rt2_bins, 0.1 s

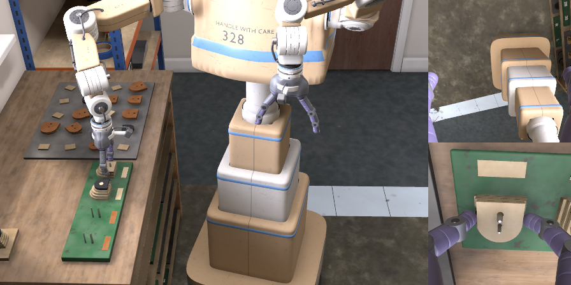R 384 -388 848, -1 -2 -100, 97 24 -2, 48, tips 0 -32 146, 0 32 147. L 412 161 1123, 0 0 -100, 0 -100 0, 126, tips 0 75 146, 0 -74 147. Base. Camera 1635 372 2022, -75 -25 -61, -29 96 -3

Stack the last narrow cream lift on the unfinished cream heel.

0 128 128 128 128 128 128 145 128 128 128 128 128 128 128 128 128 128 128 128 0 128 128 128 128 128 128 128 128 128
